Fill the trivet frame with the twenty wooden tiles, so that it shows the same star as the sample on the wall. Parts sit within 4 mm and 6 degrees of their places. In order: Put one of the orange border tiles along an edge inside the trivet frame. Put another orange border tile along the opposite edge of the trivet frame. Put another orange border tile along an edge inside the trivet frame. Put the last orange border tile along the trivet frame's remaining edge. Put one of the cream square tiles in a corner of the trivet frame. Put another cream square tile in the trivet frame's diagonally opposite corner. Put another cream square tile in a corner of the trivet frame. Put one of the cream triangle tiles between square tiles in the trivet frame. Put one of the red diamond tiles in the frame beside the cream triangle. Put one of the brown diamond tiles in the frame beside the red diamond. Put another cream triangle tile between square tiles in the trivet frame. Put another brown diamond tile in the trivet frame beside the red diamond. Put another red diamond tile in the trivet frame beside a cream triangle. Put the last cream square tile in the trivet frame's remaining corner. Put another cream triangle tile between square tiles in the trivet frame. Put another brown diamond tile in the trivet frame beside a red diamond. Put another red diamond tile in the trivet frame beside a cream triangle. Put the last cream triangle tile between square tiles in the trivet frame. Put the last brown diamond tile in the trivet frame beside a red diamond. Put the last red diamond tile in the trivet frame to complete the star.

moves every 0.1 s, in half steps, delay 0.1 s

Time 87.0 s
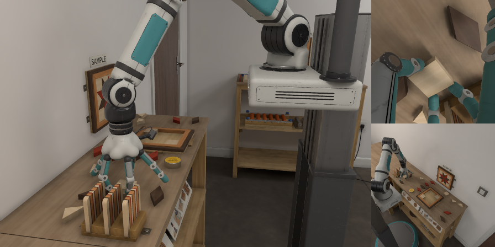C517 R459601446500600500480500402052t500466646i603467638m519527647r481528646l397467638e514457476

R501406570502546500500i495502503r501497499
R501448598502572498500
R502490616502592498500i499501501
R500510616502598498500i498501501
R501514610502600498500
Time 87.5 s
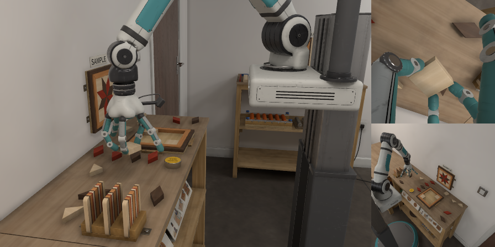C517 R458583468501600500432501427052t500466646i596469642m519527646r480528646l400467640e521443490

R501514604502602500500t500506498i499500500
R501514600502600500500i499500500
R503514600500600498500i498500501
R503514600500600498500
R501516600500600498500
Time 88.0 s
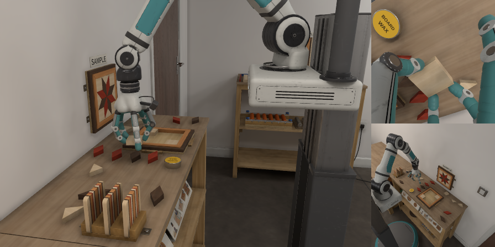C517 R458588499503600499402503522052t500466646i594469643m519527646r480528646l400467640e517444506

R501516600500600500500m499494498
R501516604500600500500
R503520608500600498500
R502528614500600498500
R502534612500592500500
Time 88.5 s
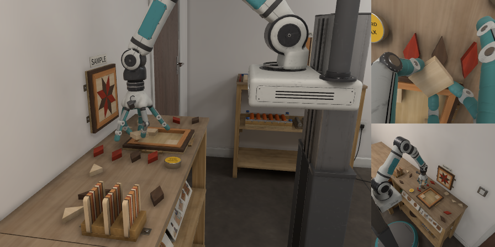C517 R458593527502600495461505592052t500466646i593469643m520527646r481528646l400467640e514448522

R503534600500576500500
R501530582500558502500
R502524562500538502500
R503516540502522500500
R501506518502510500500m499495499r500496499
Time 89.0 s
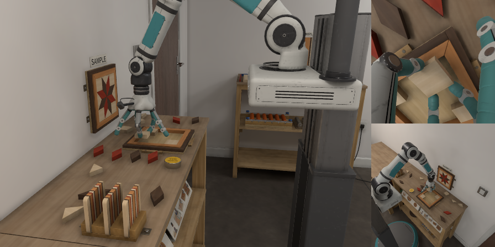C517 R458602549499600494517506598052t500466646i593469643m520527646r481528646l400467640e512454534

hold
hold
hold
hold
hold
hold
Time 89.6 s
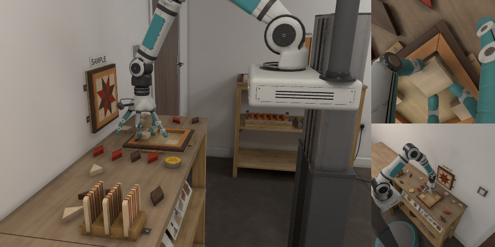C517 R458602550499600495519505598052t500466646i593469643m520527647r480528646l400467640e512455534

hold
R504506500494500500500
R504516502488502501500
R506520506482502503500
R509520507480500505500
R506516506484500503500
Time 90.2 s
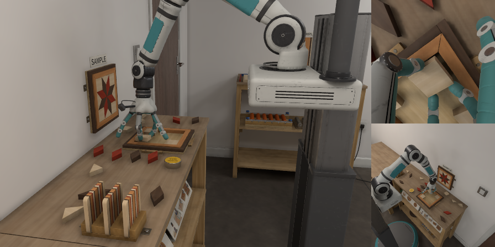C517 R458606550498599485520515597052t500466646i593469643m520527647r480528646l400467640e511457538

R502512502490500503500
hold
hold
hold
Rt500505499m499496499r500498500l499500499
Rt500502500m500499500r500499500l499500500
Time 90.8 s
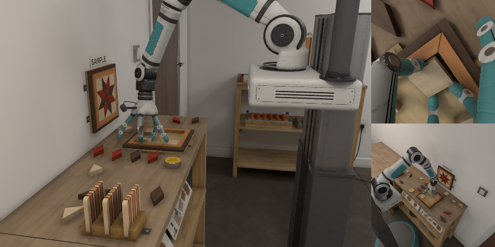C517 R458608551496598480520521596052t500466646i593469643m520527647r480527646l400467640e510460541

Rt500499500m500501500r500501500
Rm501501500
Rr499501500
Rt500499500m502501500l501500501
R502498502t500497500m503503500r498503500l500500501
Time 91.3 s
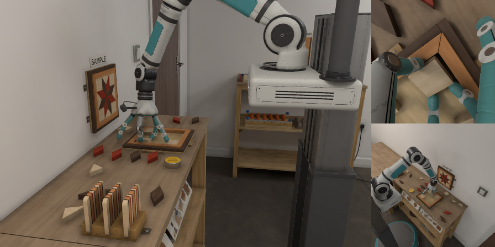C517 R459608551496598480520521596055t500464647i593469643m520528647r480529646l399467639e510460541

Rr498502500l501500501
Rm504504500l501500500
Rl500499500
R504498500500502500500l499500499
R510496495500514500500m504503501l500500501
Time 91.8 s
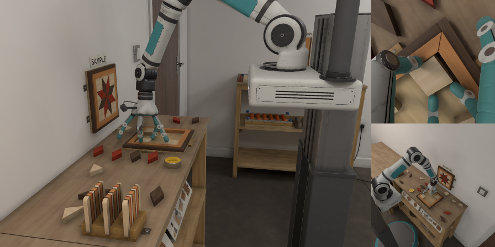C517 R459608551496598480520521596060t500461647i593469643m521530646r478531646l400467640e510460541

R515492491498528500500l499500500
R509492487498532500500i507498496m501501500l495499496
R501496490500534500500i513496492m499500500l493498495
R497498492500534500500i513496491r499501500l492497493
R496498494500534502500i511497492l491497493
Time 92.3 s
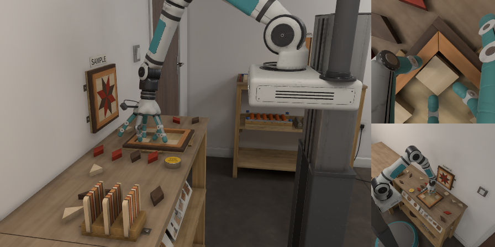C517 R460607549491598481541521589062t500461647i599468640m524532647r478531646l397467637e512457540

R492498499500534502500i505499496
R490498501500532500500i505499496l495499496
R484498499500520500500i504499497
R480498495i504499496
R486498495i503499497
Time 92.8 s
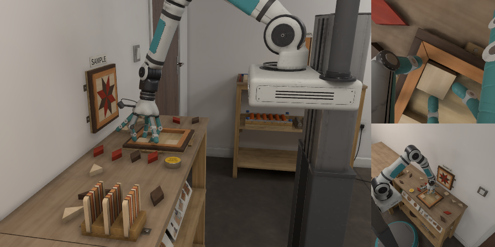C517 R457607548486598484564521574063t500461647i609465633m523532647r477532646l388464630e512457539

R496498498500500500500i504498496
R506496502i502499497r501499500
R512492505i504499496m500498500r501498500
R510484503504500498500
R506476502508500493500i502499498m500499500
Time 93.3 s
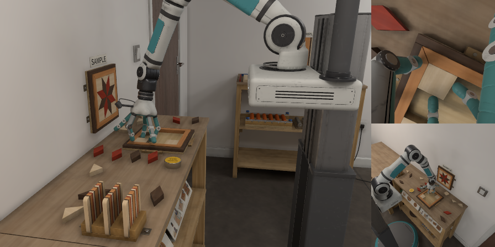C517 R456606548486598484565521573063t500461647i610465632m523532647r477532646l387464629e512456538

R502468498513500487500i502499498
R500466498517500485500
R500478498i504499496
R500492500504500498500
R502498502
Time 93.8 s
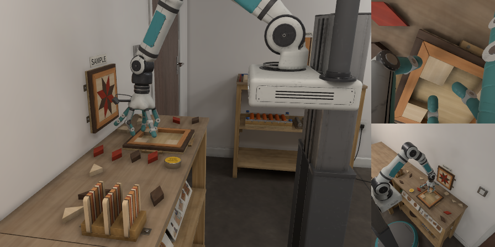C517 R456600548495600494566508575062t500461647i610464632m523532647r477531646l387464629e513452533

hold
hold
hold
R499490482500496500500t500504500i502499498m497497500r502498500
R493482460500490500500t500507500m495494500r504495500
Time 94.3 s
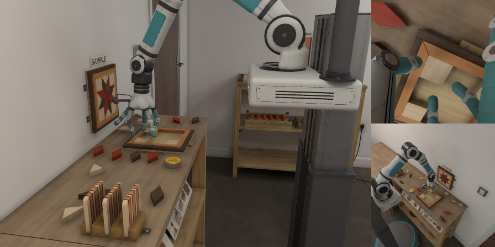C517 R456599547495600494565507576061t500462647i610464631m523531647r477531646l387464630e513452532

R486474437502482500500t500510500m494492500r506492500
R483468419502474498500t500505500m497495500r506492500
R479460403502466498500t500505500i502499498m497495500r503496500
R477456393500460500500t500501500m499499500r500499500
R474452387500454500500t500505499i501500499m497496499r501498499l501500501
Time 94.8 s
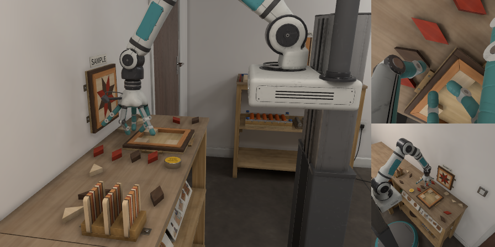C517 R450590524497600495543505590042t500471647i611464631m517523647r483523647l387464630e515447519

R474454387500452500500t500502500i501500498m499499500r501499500l500500499
R475454389500450500500t500502499m498498499
R477454391502448500500t500504498i499500500m497496498r503497498l502500501
R475454389502446500500t500499500i503499497m499500500r500501500l498499498
R475454389500446500500t500502499i503499497m499498499r501498499l497499497
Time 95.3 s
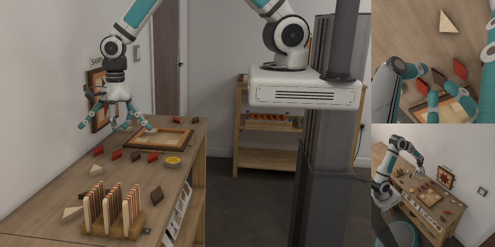C517 R443578493500600497496503600035t500475645i607465634m515520646r485521645l392465634e517445503

R475454389500446500500t500503499i501500499m498498499r502498499l499500499
R475454389500448500500i498501502r502497499l503501502
R477454389502448500500i497501503m499498499l504501503
R477454389502450502500t500496502i505498496m502503502r499502502l496499497
R475454389500452502500i504498496r498502502l493498494
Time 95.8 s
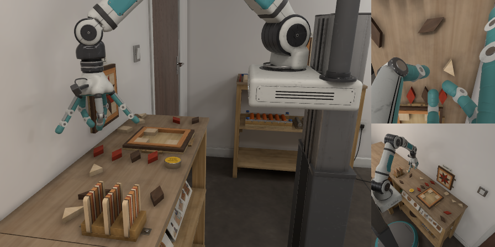C517 R436566462501600499449501586031t500477645i606466636m513519645r486519645l397467638e517448490

R477462391500454500500i505498495
R477490395500458500500i505499496
R479526403500464502500
R483570425498474502500i503499498
R489600451498484502500
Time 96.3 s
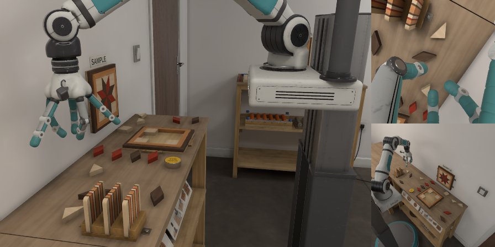C517 R430566437501600501423500563037t500473646i613464629m515521647r485521647l393465635e513457479

R494616468498490502500
R496616474498492502500
R499604480
R499586486500496502500
R499564490
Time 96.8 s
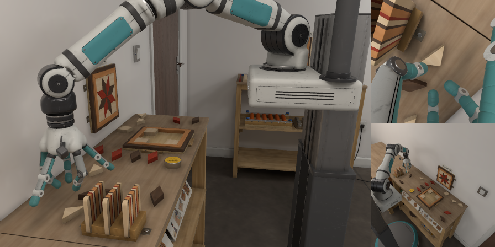C517 R427598428500600500417500556037t500473646i611464631m515522647r485521647l393465635e504481470

R502544494498498500500
R502522498
hold
hold
hold
hold
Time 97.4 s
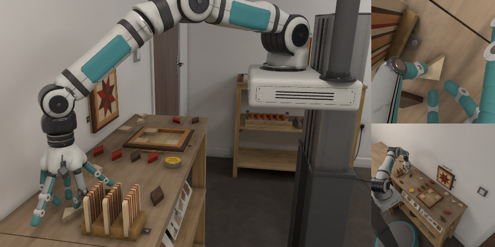C517 R427604427500600500417500555037t500473646i611464631m515522647r485521647l393465635e503487469

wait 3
R504510504
R504524504
R502528502
R502522500
R502514502
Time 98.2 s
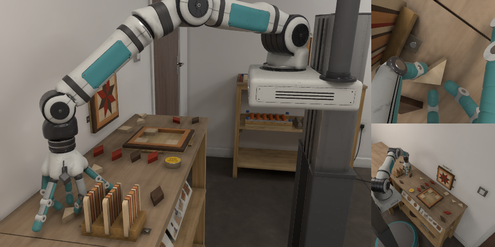C517 R427610427500600500417500555037t500473646i611464631m515522647r485521647l393465635e502491468

R502506502
hold
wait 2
Rt500503500m498497500r502497500l494498495
Rt500505500m497495500r503496500
Rr503496500
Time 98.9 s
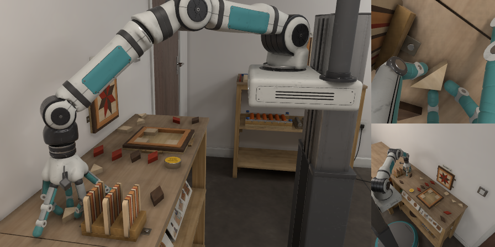C517 R427611427500600500417500555036t500474647i611464631m515521647r485521647l392465634e502492468

Rt500505500m497495500r503496500
Rt500502499m498498499r501498499
Rt500505498i499500501m497496498r503496498l501500500
R502488502t500505497i496501504m497496497r503496497l504501503
R502468504t500506498i494502505r504496498l506502505
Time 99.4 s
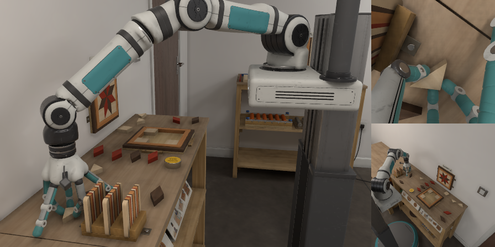C517 R427611427500600500417500555026t500478646i611464631m512517647r487517647l389464631e502491468

R505440508i494502505m497496498l504501503
R507416514500502500500i495502504l502501501
R509398521500506500500i494502504r503496498
R512386527500508500500
R514378533500510500500i495502503l497499498
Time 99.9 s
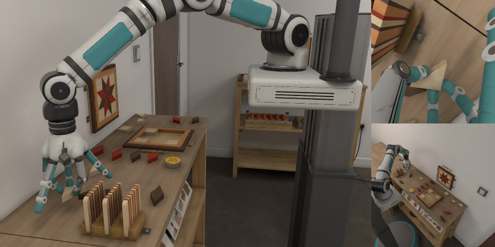C517 R428591430500600500418500558026t500479647i602467638m512517647r488517647l401468641e507472473

R517378539500512498500t500505497i495502503
R524398557500518498500i495502503
R531432580500530498500i495502503
R539472600500540498500
R541510609500548498500
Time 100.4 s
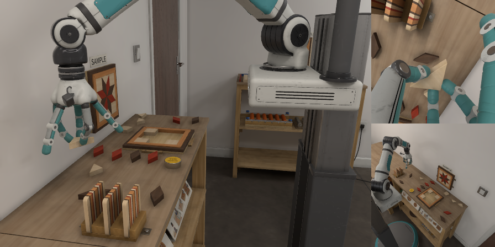C517 R434567446500600499431501573026t500479646i595469642m512517647r488517647l398467639e516451484

R544534613498552498500
R544540611498554498500
R544540611498554498500
R544540611498552498500
R544540613498550498500
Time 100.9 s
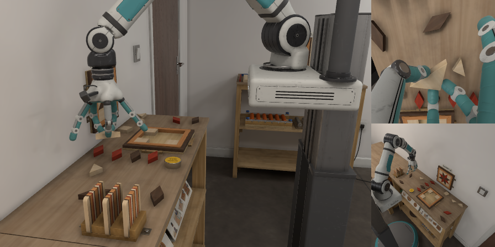C517 R446576476501600496474504596026t500479646i594470643m512517647r488517647l398467638e519444497

R544540611498550500500
R544540611498546500500
R544538611498540500500
R544540613500528500500
R544540611500514500500
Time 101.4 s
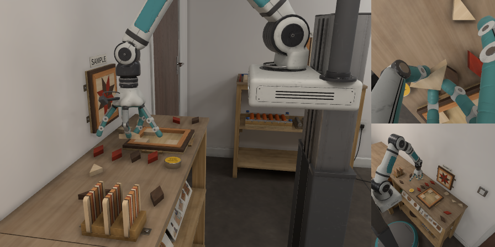C517 R457587506499600493516507599026t500479646i594470643m512517647r488517647l398467638e518443512

R542540611
R542540611502500500500
R541538603
R536532590
R529524570
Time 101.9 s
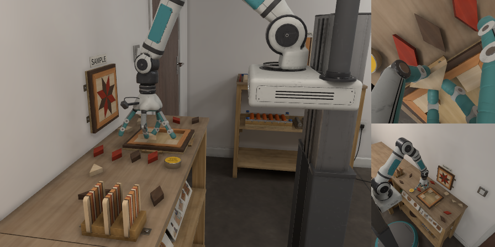C517 R466598532499600494520507598026t500479646i594470643m512517647r488517647l398467638e516446525

R522518553
R514510531
R507504514
hold
hold
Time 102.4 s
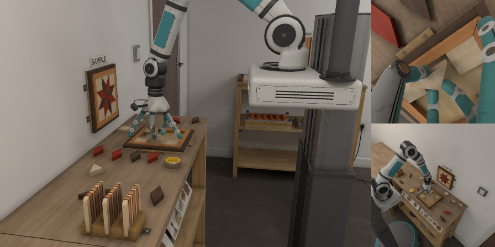C517 R471602545499600494519506598026t500479646i594470643m512517647r488517647l398467638e516449533

hold
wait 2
R500498500
hold
hold
R502498500
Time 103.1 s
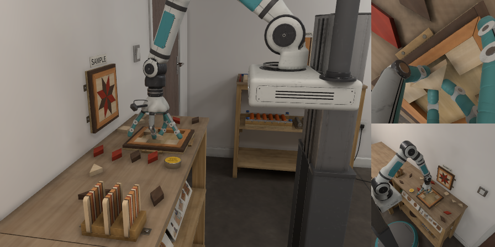C517 R471602544499600494519506598026t500479646i594470643m512517647r488517647l398467638e516449533

hold
R502500500t500504498m496496497r504496497
R502508502494500500500
R502514504486502501500
R505518508478502503500
R505516510472500506500
R503514510476500506500
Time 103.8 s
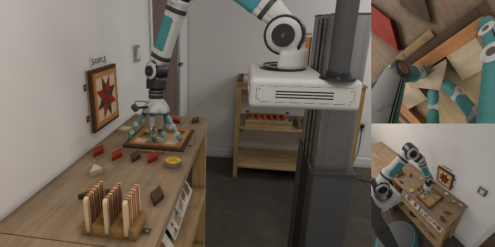C517 R471606545497598480520521596025t500479646i594470643m512516646r488516646l398467638e515453539

R502510506484500505500
R502506502
hold
hold
hold
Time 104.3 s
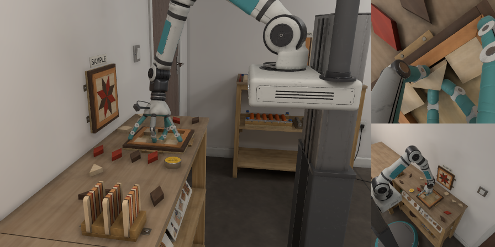C517 R471608546495596473519528594025t500479646i594470643m512516646r488516646l398467638e514456543

Rt500503499m498498499r501498499
Rt500501500m500499500r500499500
Rt500499500m500501500r500501500
Rm501501500r500501500
Rt500499500r500501500
Rt500499500m501501500r499501500
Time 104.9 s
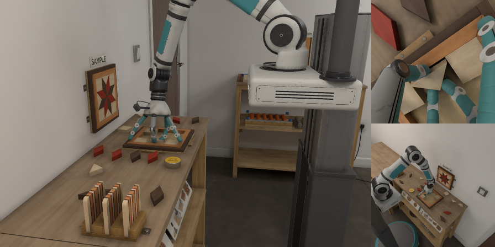C517 R471608546495596473519528594028t500477647i594470643m513517647r487517647l398467638e514456543

Rt500497500m502502500r498503500
Ri503499498m502503500l498499499
Ri511496493l494498495
Ri513496491l495498496
R502498494i512496491
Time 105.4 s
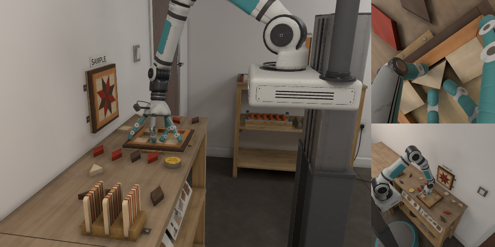C517 R471608546495596473519527594034t500475647i597469641m515520647r485520647l397467638e514456543

R501496484498500500500i509497492m500501500l496499497
R499496482498500502500i507498494l496499496
R499496488i504498497l496499496
R502498494i502499499r500501500
Ri501500499l493497493
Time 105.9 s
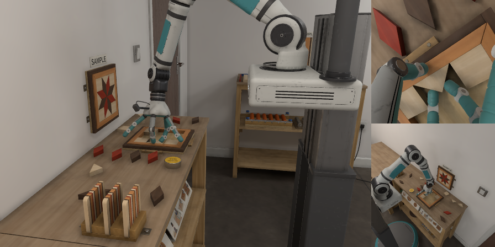C517 R471607542494596472519528594036t500474647i612464629m515522647r485521647l393465635e514455541

R502498502
R502496506
R502490506504500500500i503499497l496499496
R504480504510500497500i504498496l496499496
R504470500518500495500i504498496
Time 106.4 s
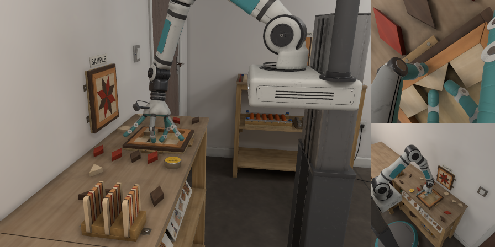C517 R471607543494596473519527594037t500474647i609465633m515522647r485522647l390464632e515454541

R502464496526500494500
R500468496524500496500
R500484498
hold
R502500502
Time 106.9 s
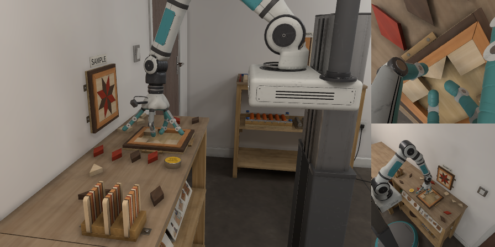C517 R471600543498599490520511597037t500474647i611464631m515522647r485522647l390464631e518448533

hold
R503498492502492500500t500496500m502502500r498502500
R503498480502476500500t500495500m503503500r497503500
R500498468502458500500
R501500458504442500500
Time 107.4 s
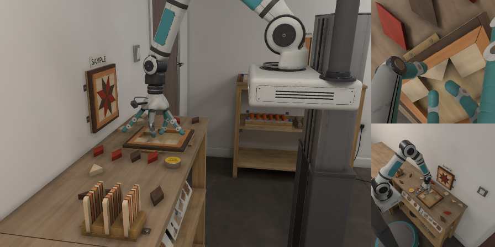C517 R471600541499600490512510599041t500471647i611464631m517523647r484523647l390464631e517447532

R501502452506426502500
R501504448506414502500
R501506448506408502500
R503508448504408504500
R503510450502414506500
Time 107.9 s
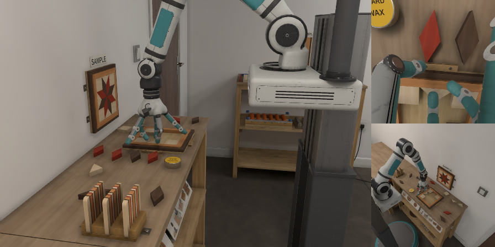C517 R470601527503600497437504578045t500470647i611464631m518524647r482525647l390464631e514448520

R503510454502426504500
R503510462502440504500
R502508468500456504500
R503506478500474502500
hold
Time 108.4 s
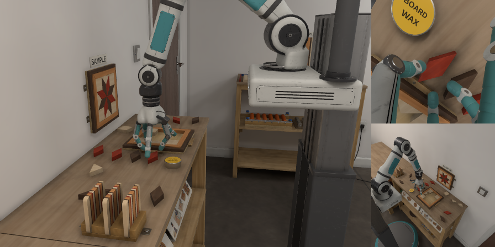C517 R471604516500600500406500533045t500470647i611464631m518524647r482525647l390464631e513448514

R500498500500498500500
hold
R502498502
R502506502
R502520504
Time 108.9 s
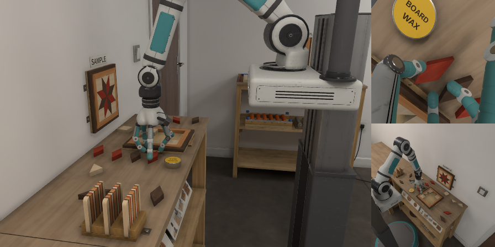C517 R470605515500600500404500528045t500470647i611464631m518524647r482525647l390464631e512449513

R500526504
R502526502
R502518502
R502510502
R502504502
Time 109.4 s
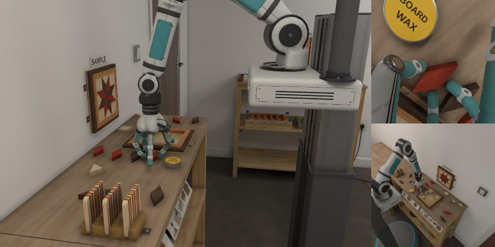C517 R470611515500600500404500528045t500470647i611464631m518524647r482525647l390464631e508453514

Rl496499496
Rl495499496
hold
Rl498499498
hold
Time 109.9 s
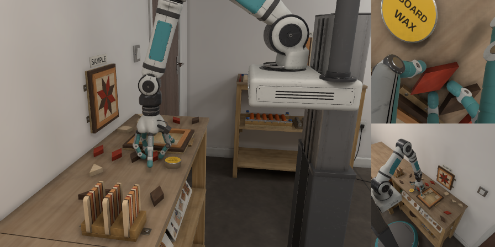C517 R470611515500600500404500528045t500469647i611464631m518524647r482525647l387463629e508454514

Rt500502500m498498500r501498500l501500501
Rt500505500m496496500r503496500
Rt500505500
Rt500505500m497496500r503496500
Rt500502499i501500499m499498499r501498499l501500501
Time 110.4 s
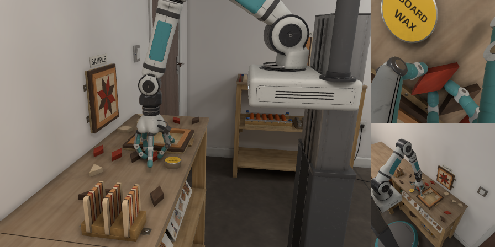C517 R470611515500600500404500528036t500475647i611464631m515521647r485521647l387463629e508454514

Rt500505498i499500500m497496498r503496498l502501502
R502496502t500505497i496501503m497495497l506502505
R502480502i495502504m497496498l506502506
R502462506t500505498i496502503l506502505
R501446520498504502500i498501501l506502505
R501442540498508500500l506502505
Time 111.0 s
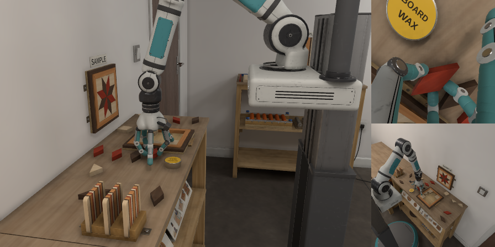C517 R470606516500600500404500529034t500475646i601467639m514520646r485520646l393465635e513449515

R498458566500514500500i502499498l506502505
R496480584500520500500
R494496593500524500500r503496498l501500501
R496506592500524500500
R498512584502522500500
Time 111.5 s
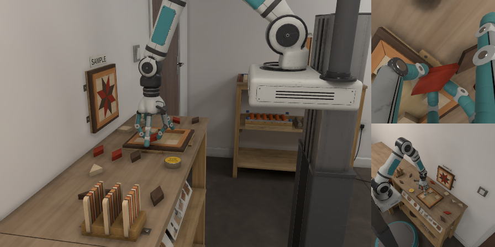C517 R469599536500600499410500544034t500475646i598468641m514520646r485520646l399467639e516447527

R499514572502518500500
R500512556500512500500
R499508540500508500500
R499502522
hold
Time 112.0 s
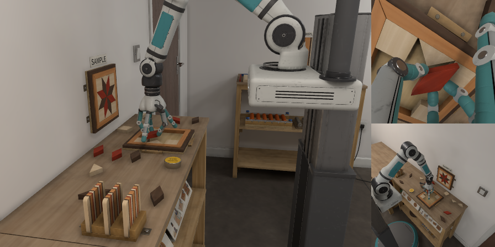C517 R468602552500600499417500556034t500475646i598468641m514520646r485520646l399467639e515451535

hold
R502498500
R502500500
R502508498502500498500
R502514498
